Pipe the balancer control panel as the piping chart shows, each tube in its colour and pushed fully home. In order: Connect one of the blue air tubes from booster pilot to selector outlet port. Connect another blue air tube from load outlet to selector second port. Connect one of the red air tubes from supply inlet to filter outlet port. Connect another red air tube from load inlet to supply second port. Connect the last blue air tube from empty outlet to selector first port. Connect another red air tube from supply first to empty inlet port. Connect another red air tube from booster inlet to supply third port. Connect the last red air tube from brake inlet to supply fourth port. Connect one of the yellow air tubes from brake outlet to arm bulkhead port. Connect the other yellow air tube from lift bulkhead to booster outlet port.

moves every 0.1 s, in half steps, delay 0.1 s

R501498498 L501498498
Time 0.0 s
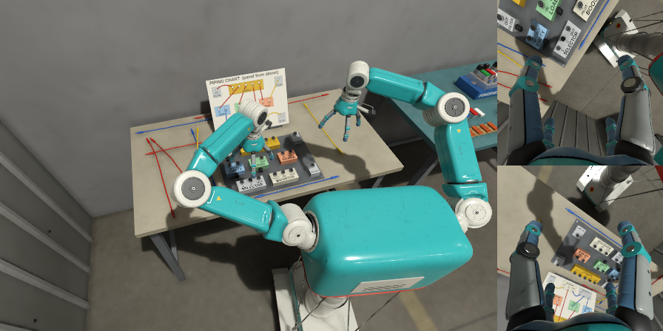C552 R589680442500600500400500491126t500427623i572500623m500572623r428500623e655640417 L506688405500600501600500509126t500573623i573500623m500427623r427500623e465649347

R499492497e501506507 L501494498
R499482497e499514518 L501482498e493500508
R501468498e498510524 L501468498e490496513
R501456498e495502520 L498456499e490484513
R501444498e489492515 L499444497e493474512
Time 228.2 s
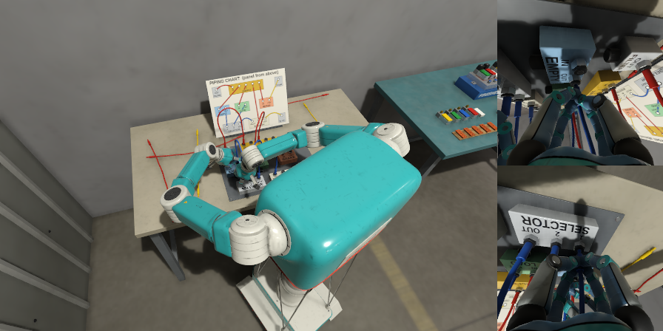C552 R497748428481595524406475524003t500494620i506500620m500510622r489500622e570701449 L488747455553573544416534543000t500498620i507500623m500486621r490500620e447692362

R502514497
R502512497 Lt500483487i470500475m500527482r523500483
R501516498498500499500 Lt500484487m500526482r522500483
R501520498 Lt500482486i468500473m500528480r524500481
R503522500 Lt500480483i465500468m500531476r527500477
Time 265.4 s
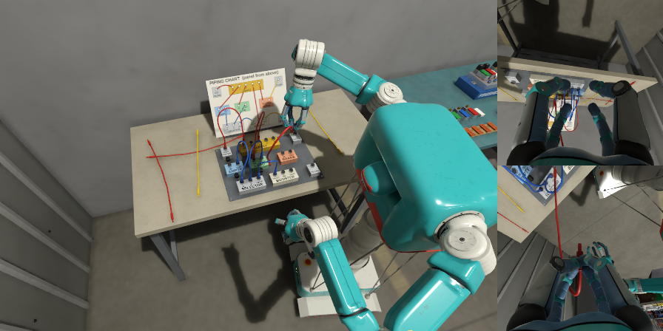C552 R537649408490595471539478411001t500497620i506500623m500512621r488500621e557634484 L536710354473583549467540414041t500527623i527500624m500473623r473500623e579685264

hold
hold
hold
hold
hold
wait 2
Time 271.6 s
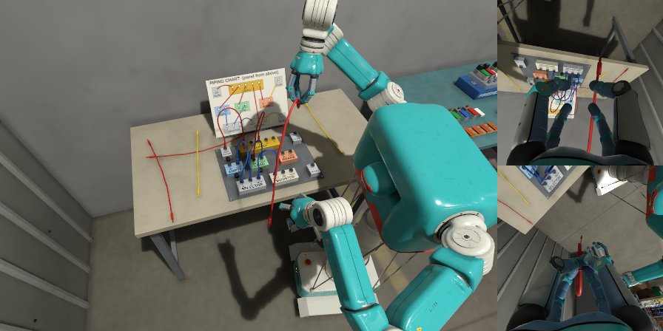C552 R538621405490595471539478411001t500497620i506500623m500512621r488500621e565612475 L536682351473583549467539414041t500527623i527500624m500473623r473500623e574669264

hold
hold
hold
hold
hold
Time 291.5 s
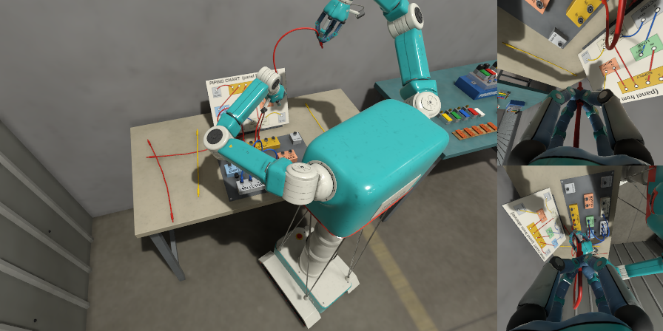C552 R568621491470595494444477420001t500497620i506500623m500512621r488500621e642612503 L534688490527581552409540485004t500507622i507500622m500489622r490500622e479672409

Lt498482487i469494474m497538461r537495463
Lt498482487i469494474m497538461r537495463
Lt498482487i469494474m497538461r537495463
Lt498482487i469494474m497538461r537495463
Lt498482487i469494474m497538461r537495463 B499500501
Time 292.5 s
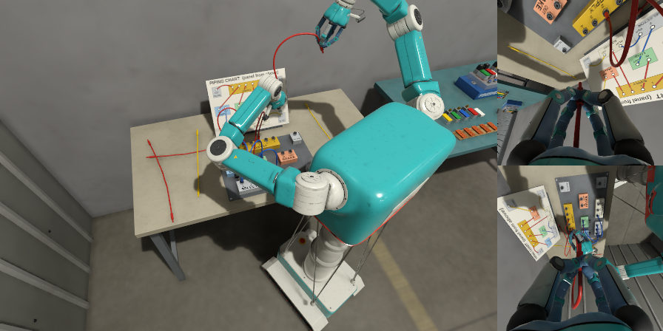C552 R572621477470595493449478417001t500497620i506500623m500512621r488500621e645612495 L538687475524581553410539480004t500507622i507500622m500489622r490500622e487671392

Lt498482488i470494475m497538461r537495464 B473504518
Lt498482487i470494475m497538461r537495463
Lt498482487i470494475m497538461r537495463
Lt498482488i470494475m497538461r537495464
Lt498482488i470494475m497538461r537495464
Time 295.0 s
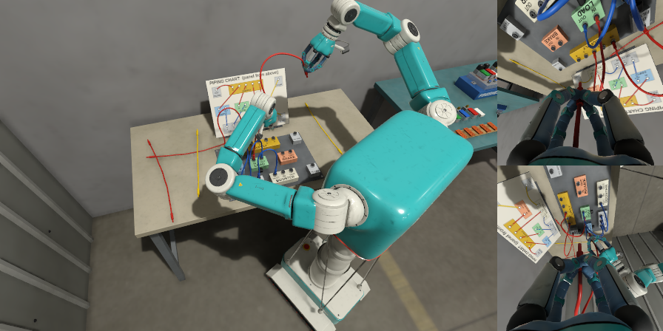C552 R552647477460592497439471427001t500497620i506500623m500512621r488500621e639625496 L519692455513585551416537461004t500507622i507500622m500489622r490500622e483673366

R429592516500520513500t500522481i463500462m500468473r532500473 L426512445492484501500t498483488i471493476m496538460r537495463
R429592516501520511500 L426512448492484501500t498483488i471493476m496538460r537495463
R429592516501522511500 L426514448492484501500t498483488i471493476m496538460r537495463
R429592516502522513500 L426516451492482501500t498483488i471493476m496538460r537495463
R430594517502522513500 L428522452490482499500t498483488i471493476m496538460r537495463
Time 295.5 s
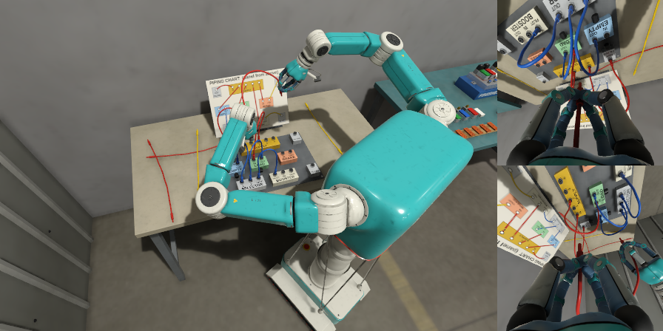C552 R531675482450586507428463441001t500498620i505500623m500512621r488500621e628637496 L496697440505589545424532444004t500507622i507500622m500489622r490500622e479672350

R430592517502522513500e453546487 L433536459490480499500t498483488i471493476m496538460r537495463
R429592516502522513500 L441552471490480499500t498483488i471493476m496538460r537494463
R433596514504522511500 L459570489490480499500t498483488i471493476m496538460r537494463
R442602513505522512500 L474582506490480499500t498483488i471493476m496538460r537494463
R454608511505522512500 L489584519491482498500t498483488i471493476m496538460r537494463
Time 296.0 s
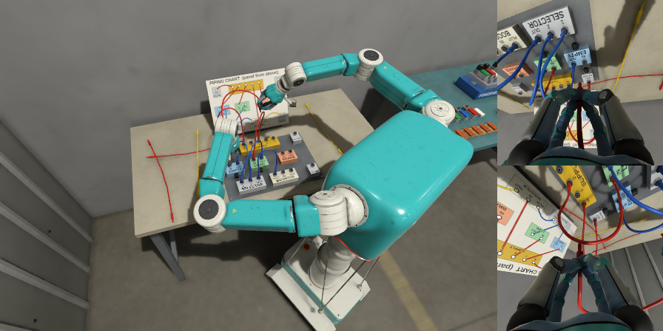C552 R514699486444581519422457454001t500498620i505500623m500512621r488500621e614652491 L484713436500593537435528430004t500507622i507500622m500490622r490500622e479677345

R468612507505522512500 L497582529491482498500t498483488i471493476m496538460r537494463
R483616501505522512500e478568479 L498578540493482499500t498483488i471493476m496538460r537494463
R496620499507522511500 L496574549493484499500t498483488i471493476m496538460r537494463
R501620498505522510500 L495566556494484498500t498483488i471493476m496538460r537494463
R503612497505518510500 L495556556496486499500t498483488i471493476m496538460r537494463
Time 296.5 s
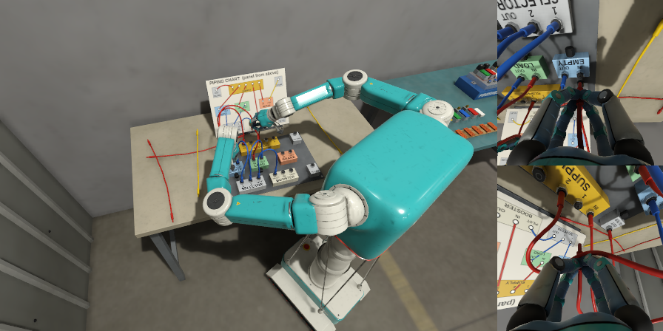C552 R509731488442574534419451468001t500498620i505500623m500512621r488500621e608672485 L482734448497595530448524418004t500507622i507500622m500490622r490500622e484687359

R498580499503510505500 L497540537497492500500t498483488i471492476m496538460r537494463
R497546500502504501500 L501526514t498483489i471492477m496538461r537494464
R500516500t500520484i466500467m500472477r529500477 L500510500t498483489i471492477m496538461r537494464
Rt500515489i471500476m500477484r523500484 L501502498t498483489i471492477m496538461r537494464
Lt498483488i471492477m496538460r537494463
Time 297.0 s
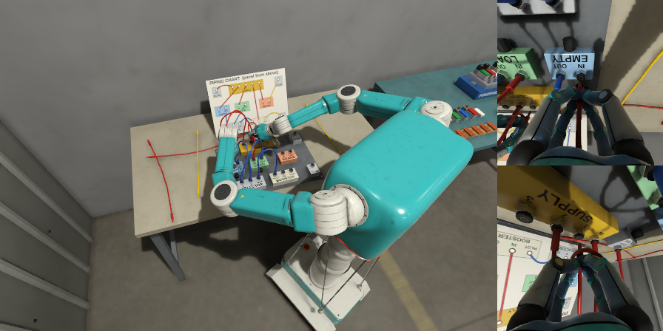C552 R509744488442572538419450471001t500498620i506500623m500512621r488500621e607680480 L481741453496596528451523416004t500507622i507500623m500490622r490500622e488689365

Lt498483488i471492477m496538461r537494464
Lt498483488i471492477m496538460r537494463
Lt498483488i471492477m496538460r537494463
R501494498 Lt498483488i471492477m496538460r537494463
Lt498483488i471492477m496538460r537494463
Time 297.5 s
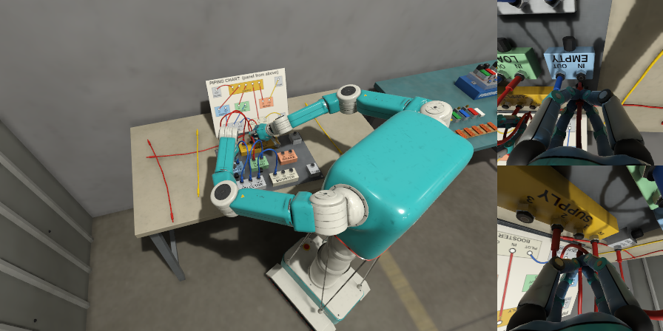C552 R509744488442572538419450471001t500497620i506500623m500512621r488500621e607680480 L482741453496596528451523416004t500507622i507500623m500490622r490500622e488689365

Lt498483488i471492477m496538460r537494463
Lt498483488i471492477m496538460r537494463
Lt498483488i472492477m496538460r537494463
Lt498483488i472492477m496538460r537494463
Lt498483488i472492477m496538460r537494463
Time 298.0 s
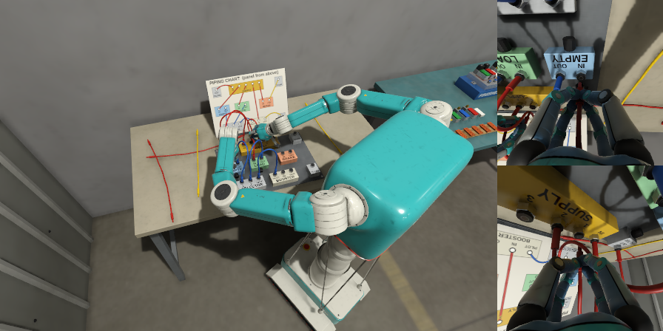C552 R509743488442572538419450471001t500497620i506500623m500512621r488500621e607680480 L482741453496596528451523416004t500507622i507500623m500490622r490500622e488689365

Lt498483488i472492477m496538460r537494463
Lt498483488i472492477m496538460r537494463
Lt498483488i472492477m496538460r537494463
Lt498483488i472492477m496538460r537494463
Lt498483488i472492477m496538460r537494463
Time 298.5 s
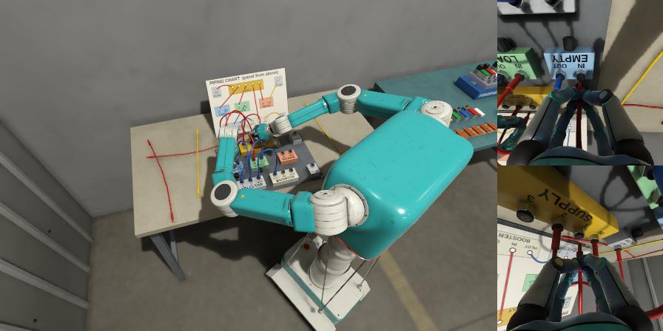C552 R509743488442572538419450471001t500497620i506500623m500512621r488500621e607680480 L482741453496596528451523416004t500507622i507500623m500490622r490500622e488689365

Lt498483489i472492478m496538461r537494464
Lt498483489i472492478m496538461r537494464
Lt498483489i472492478m496538461r537494464
Lt498483488i472492477m496538460r537494463
Lt498483488i472492477m496538460r537494463
R498498499 Lt498483489i472492478m496538461r537494464
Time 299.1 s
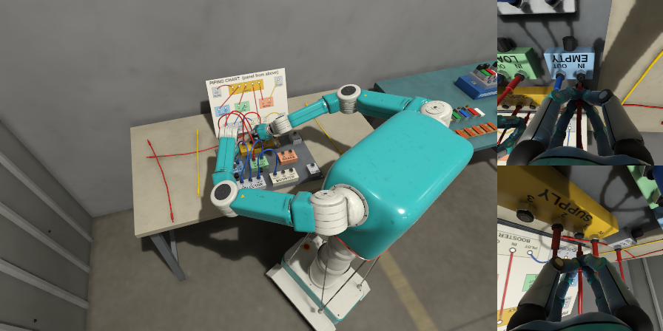C552 R509743488442572538419450471001t500497620i506500623m500512621r488500621e607680480 L482741453496596528451523416004t500507622i507500623m500490622r490500622e488689365

R497500500500500497500 L501500498492500501500t498483489i472492478m496538461r537494464
R496504502498500496500 L500504500485500503500t498483489i472492478m496538461r537494464
R497506503498500496500 L502504501t498483489i472492478m495538461r537494464
R500508500 L503506500496500502500t498483489i472492478m495538461r537494464
R501508498 L500506497t498483489i472492478m495538461r537494464
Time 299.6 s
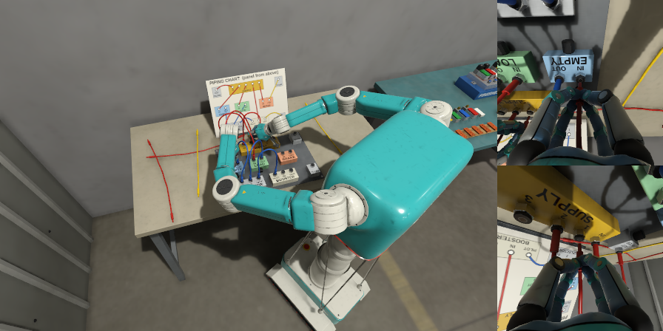C552 R508745488444574537417452471001t500497620i506500623m500512621r488500621e605681479 L482743453495598521451516415004t500507622i507500623m500490622r490500622e489689369

R501510498 L501508498t498483488i472492478m495538460r537494463
R503510500 L503508500t498483488i472491478m495538460r537494463
R503510500 L501508498t498483488i472491478m495538460r537494463
R503514500t500518486i468500471m500474480r526500480 L501510498t498483488i472491478m495538460r537494463
R503518500t500520484i465500467m500471477r529500477 L501512498t497484489i472491478m495538461r537494464
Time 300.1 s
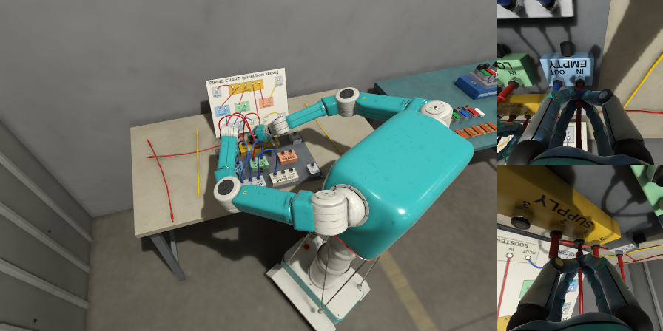C552 R508747488443573537418451471001t500498620i506500623m500512621r488500621e605682478 L482745453495598522451516415004t500507622i507500623m500490622r490500622e490690369

R503522500t500522481i463500462m500468473r532500473 L500512500t497484489i472491478m495538461r537494464
R503526500 L500516500t497484489i472491478m495538461r537494464
R502530501 L500518500t497484489i472491479m495538461r537494464
R500500500498500499500 L499496502t497484489i472491479m495538461r537494464
L497494500t497484489i473491479m495538461r537494464
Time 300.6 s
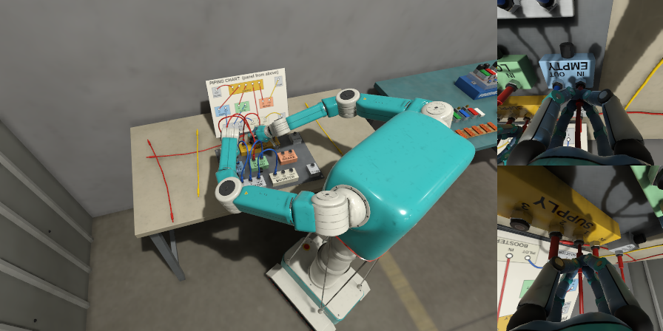C552 R508747488443573538418451470001t500498620i505500623m500512621r488500621e605683478 L482747453495598521451516415004t500507622i507500623m500490622r490500622e490690369

Lt497483489i472491478m495538461r537494464
R503500500 Lt497483489i472491478m495538461r537493464
Lt497484489i472491478m495538461r537493464
Lt497483488i472491478m495538461r537493464
R504498498500502497500 L501496498t497483488i472491478m495538461r537493464
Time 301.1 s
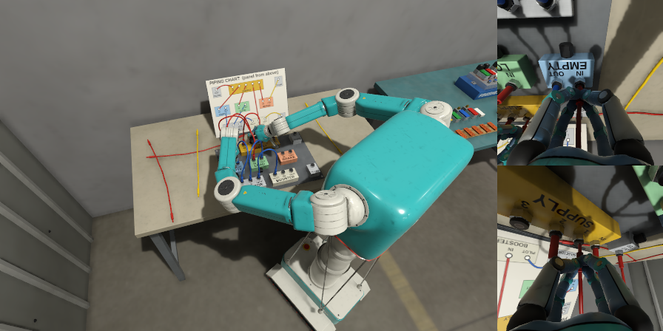C552 R508747488443573537418451471001t500498620i505500623m500512621r488500621e605682478 L481747453495598521451516415004t500507622i508500623m500490622r490500622e490690369

R504492498 Lt497483489i472491478m495538461r537493464
R501488498 Lt497484489i472491478m495538461r537493464
R502484501t500517487i468500472m500474481r526500481 Lt497484489i472491478m495538461r537493464
R503490500502500504500t500515489i471500476m500477484r523500484 Lt497483489i472491478m495538461r537493464
R507500498508500512500 Lt497483489i472491478m495538461r537493464
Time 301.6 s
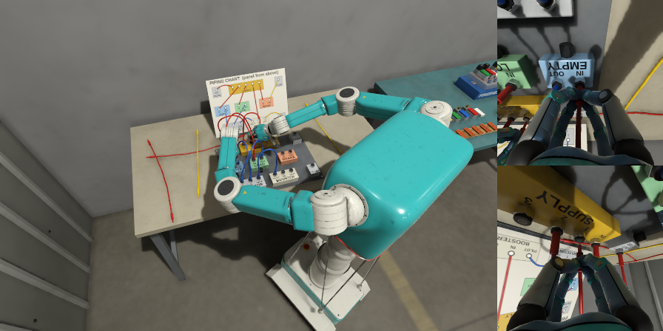C552 R508745489443573538418451471001t500498620i506500623m500512621r488500621e606681479 L481747453495598521451516415004t500507622i508500623m500490622r490500622e490690369

R507506495511500515500 Lt497484489i472491478m495538461r537493464
R505506497507500511500 Lt497483488i472491478m495538461r537493464
Lt497483488i472491478m495538461r537493464
R501502498 Lt497483488i472491478m495538461r537493464
R501502498 Lt497484489i472491478m495538461r537493464
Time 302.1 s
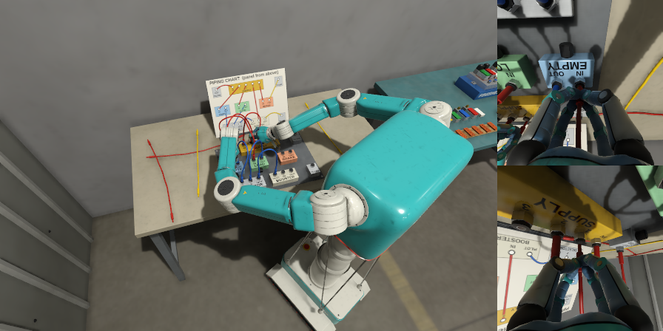C552 R509747488438567541422447469001t500498620i506500623m500512621r488500621e608684480 L481747453495598521451516415004t500507622i508500623m500490622r490500622e490690369

R503506497 Lt497484489i472491478m495538461r537493464
R501508498 Lt497484489i472491478m495538461r537493464
R501512498t500517488i469500474m500476483r525500483 Lt497484489i472491478m495538461r537493464
R503516500t500519485i466500469m500472478r528500478 Lt497484489i472491478m495538461r537493464
R503520500t500521483i464500465m500470475r531500475 Lt497484489i472491478m495538461r537493464
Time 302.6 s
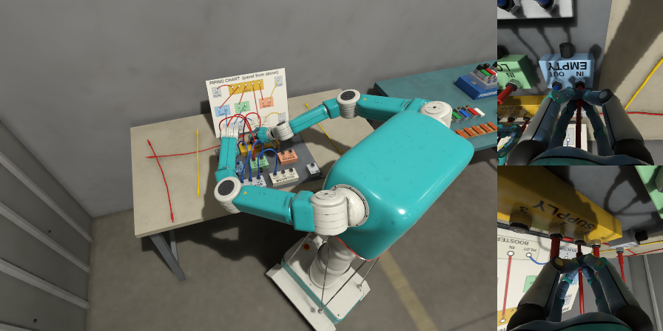C552 R509747488437566542422446468001t500498620i506500623m500512621r488500621e608685479 L482747453495598521451516415004t500507622i507500623m500490622r490500622e490690369

R503526500t500522481i463500462m500468473r532500473 Lt497484489i472491478m495538461r537493464
R503530500 Lt497484489i472491478m495538461r537493464
R500498500498500499500 L499500502t497484489i472491478m495538461r537493464
L499500502t497484489i472491478m495538461r537493464
Lt497484489i472491478m495538461r537493464
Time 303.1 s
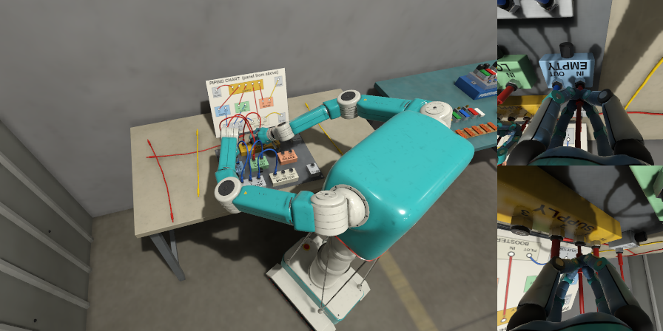C552 R508748488437566542422446468001t500498620i505500623m500512621r488500621e608686479 L481747453495598521451516415004t500507622i508500623m500490622r490500622e490690369

Lt497484489i472491478m495538461r537493464
Lt497484489i472491478m495538461r537493464
Lt497484489i472491478m495538461r537493464
R504496498500500497500t500521483i464500465m500470475r530500475 Lt497484489i472491478m495538462r537493465
R504492498t500522482i463500463m500469473r532500473 Lt497484489i472491478m495537462r537493465
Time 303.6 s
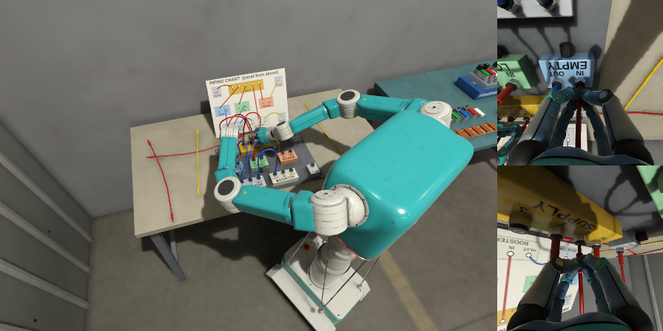C552 R509748488438566542422447468001t500498620i505500623m500512621r488500621e608685479 L481747453495598521451516415004t500507622i507500623m500490622r490500622e490690369

R501486498t500520484i465500466m500470476r530500476 Lt497484489i472491478m495538462r537493465
R500484500t500515489i470500476m500477484r523500484 Lt497484489i472491478m495538462r537493465
R500488500499500502500i471500476 Lt497484489i472490478m495538462r537493465
R500498500 Lt497484489i472490478m495538462r537493465
R498504499499500502500 Lt497484489i472490478m495538462r537493465
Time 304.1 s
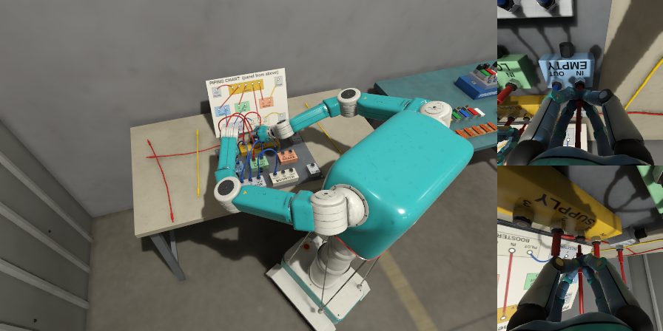C552 R509746488438567541422446468001t500498620i506500623m500512621r488500621e608684480 L481747453495598521451516415004t500507622i507500623m500490622r490500622e490690369

R500504497499500502500 Lt497484489i472490478m495537462r537493465
R501502498 Lt497484489i472490478m495538462r537493465
R501502498 Lt497484489i472490478m495538462r537493465
R500504500 Lt497484489i472490478m495537462r537493465
R501506498 Lt497484489i472490478m495537462r537493465
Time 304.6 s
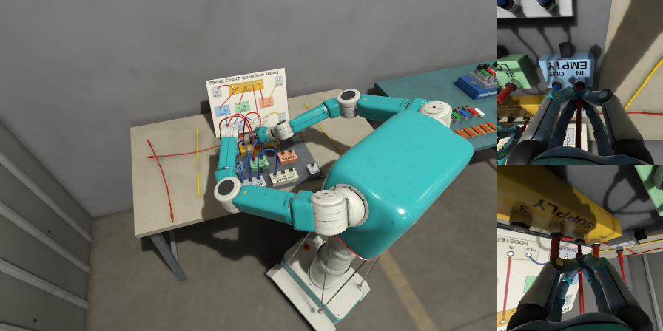C552 R508747488437566541422446469001t500498620i506500623m500512621r488500621e608686479 L481747453495598521451516415004t500507622i507500623m500490622r490500622e490690369

R501508498 Lt497484489i473490478m495537462r537493465
R501512498t500518486i468500471m500474480r526500480 Lt497484489i473490478m495537462r537493465
R503516500t500520484i465500467m500471477r529500477 Lt497484489i473490479m495537462r537493465
R503520500t500522481i463500462m500468473r532500473 Lt497484489i473490479m495537462r537493465
R503526500 Lt497484489i473490479m495537462r537493465
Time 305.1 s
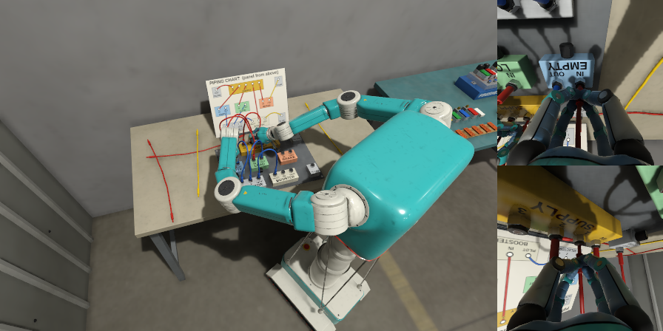C552 R508748488436565541423445468001t500498620i505500623m500512621r488500621e608686479 L482747453495598521451516415004t500507622i507500623m500490622r490500622e490690369

R503530500 Lt497484489i473490479m495537462r537493465
R500498500498500499500 Lt497484489i473490479m495537462r537493465
Lt497484489i473490479m495537462r537493465
R497498503498500499500 Lt497484489i473490479m495537462r537493465
Lt497484489i473490479m495537462r537493465
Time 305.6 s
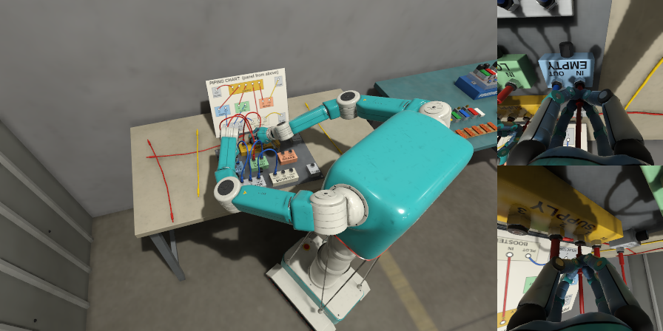C552 R508748489437566541423445468000t500498620i505500623m500512621r488500621e608687479 L481747453495598521451516415004t500507622i507500623m500490622r490500622e490690369

R503498497 Lt497484489i473490479m495537462r537493465
Lt497484489i473490479m494537462r537492465
R503498497498500499500 Lt497484489i473490479m494537462r537492465
R503502497 Lt497484489i473490479m494537462r537492465
Lt497484489i473490479m494537462r537492465
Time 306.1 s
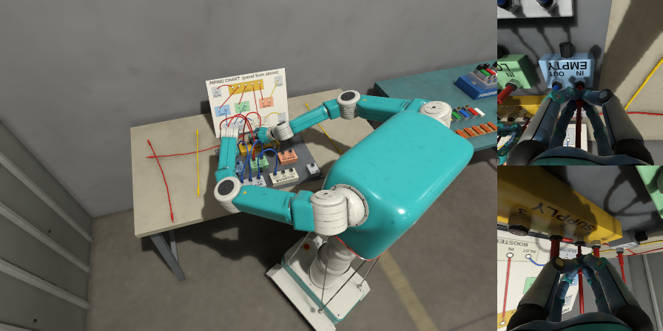C552 R508748488437566541422445468000t500498620i505500623m500512621r488500621e608686479 L481747453495598521451516415004t500507622i507500623m500490622r490500622e490690369

Lt497484489i473490479m494537462r537492465
R501504498 Lt497484489i473490479m494537462r537492465
Lt497484489i473490479m494537462r537492465
R504500498 Lt497484489i473490479m494537462r537492465
R503500497 Lt497484489i473490479m494537462r537492465
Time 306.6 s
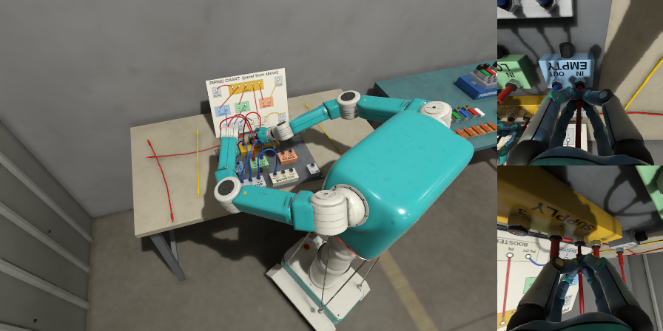C552 R509748488437566541422445468000t500498620i505500623m500512621r488500621e608687479 L482747453495598521451516415004t500507622i507500623m500490622r490500622e490690369

Lt497484489i473490479m494537462r537492465
R498498499 Lt497484489i473490479m494537462r537492465
Lt497484489i473490479m494537462r537492465
R498498499 Lt497484489i473490479m494537462r537492465
R499496502 Lt497484489i473490479m494537462r537492465
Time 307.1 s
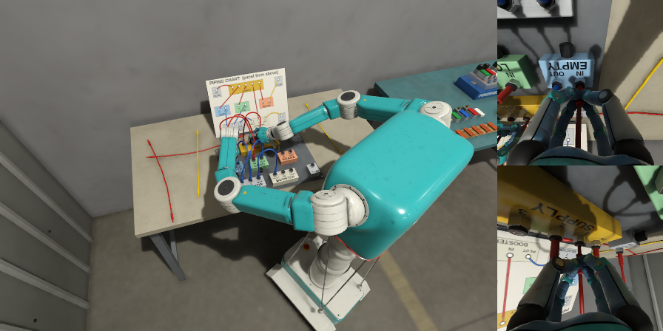C552 R508748488437566541422446469000t500498620i505500623m500512621r488500621e608686479 L482747453495598521451516415004t500507622i507500623m500490622r490500622e490690369

R499498502 Lt497484489i473490479m494537462r537492465
R499500502t500519485i466500468m500472477r529500477 Lt497484489i473490479m494537462r537492465
R500502497t500515489i471500476m500477484r523500484 Lt497484489i473490479m494537462r537492465
Rt500517487i468500472m500474481r526500481 Lt497484489i473490479m494537462r537492465
R503504497t500520484i465500467m500471477r529500477 Lt497484489i473490479m494537462r537492465
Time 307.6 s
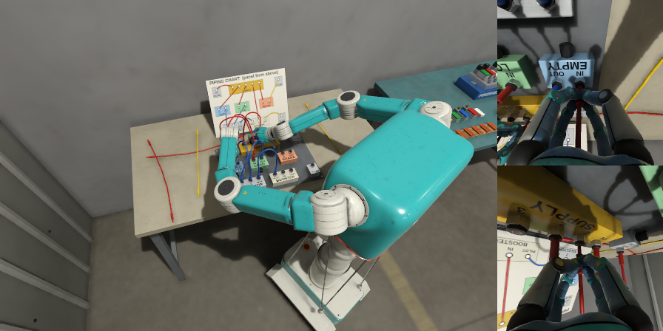C552 R508748489437566541422445469001t500498620i506500623m500512621r488500621e608687479 L481747453495598521451516415004t500507622i507500623m500490622r490500622e490690369

Rt500522482i463500463m500469473r532500473 Lt497484489i473490479m494537462r537492465
R504502501 Lt497484489i473490479m494537462r537492465
R506500500 Lt497484489i473490479m494537462r537492465
Lt497484489i473490479m494537462r537492465
R504498498 Lt497484489i473490479m494537462r537492465
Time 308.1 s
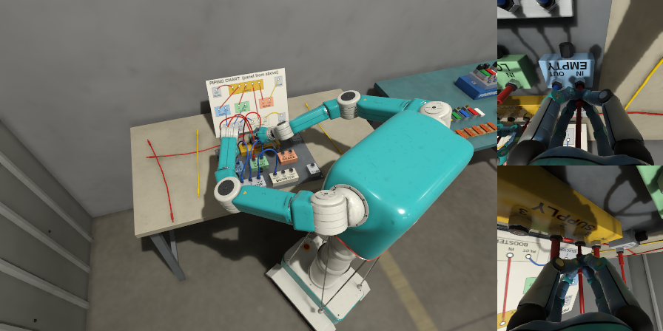C552 R509748488437566541422445468000t500498620i505500623m500512621r488500621e609687479 L481747453495598521451516415004t500507622i507500623m500490622r490500622e490690369

R506498500 Lt497484489i473490479m494537462r537492465
R504498498 Lt497484489i473490479m494537462r537492465
R501496496t500517487i468500472m500475481r525500481 Lt497484489i473490479m494537462r537492465
R500498497t500515489i471500476m500477484r523500484 Lt497484489i473490479m494537462r537492465
R498500499 Lt497484489i473490479m494537462r537492465
